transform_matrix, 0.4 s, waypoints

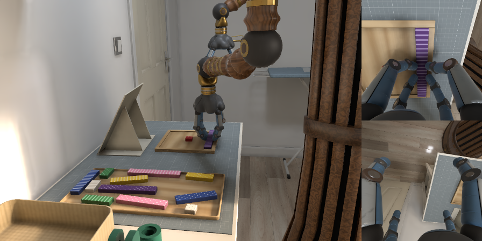R 635 -239 247, 0 0 -100, 0 100 0, 195, tips 0 -110 179, 109 0 179, 0 109 179, -109 0 179. L 422 76 35, 0 -3 -100, -14 -99 3, 33, tips 0 26 178, 27 -1 178, 2 -27 178, -27 2 179. Base. Camera -465 1013 490, 72 -63 -29, -67 -74 -4
right matrix: -1.000 0.001 -0.002 0.635 0.001 1.000 0.001 -0.239 0.002 0.001 -1.000 0.247; gripper: 0.195; thumb: 0.000 -0.110 0.179; index: 0.109 0.000 0.179; middle: 0.000 0.109 0.179; ring: -0.109 0.000 0.179
left matrix: 0.990 -0.144 -0.001 0.422 -0.144 -0.989 -0.031 0.076 0.003 0.031 -1.000 0.035; gripper: 0.033; thumb: 0.000 0.026 0.178; index: 0.027 -0.001 0.178; middle: 0.002 -0.027 0.178; ring: -0.027 0.002 0.179
base: 0.000 0.000 0.000

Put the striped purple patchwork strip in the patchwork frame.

right matrix: -1.000 0.001 -0.001 0.635 0.001 1.000 0.000 -0.239 0.001 0.000 -1.000 0.248
left matrix: 0.990 -0.144 -0.004 0.421 -0.144 -0.989 -0.024 0.075 0.000 0.024 -1.000 0.035; thumb: 0.000 0.028 0.178; index: 0.028 0.000 0.178; middle: 0.000 -0.028 0.177; ring: -0.028 0.000 0.178
